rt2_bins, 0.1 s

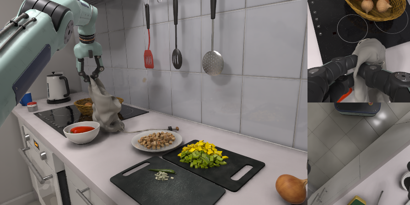R 530 34 239, 0 0 -100, 0 100 0, 152, tips 0 -92 177, 15 90 178, -15 90 178. L 17 1021 268, -17 40 -90, 86 50 6, 0, tips 0 8 177, 15 -7 179, -15 -7 178. Camera 373 46 389, -8 97 -25, 100 6 -6

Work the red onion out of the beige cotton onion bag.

0 128 128 128 128 128 128 0 128 128 128 128 128 128 128 128 128 128 128 128 128 128 128 255 128 128 128 128 128 128 128 128 128
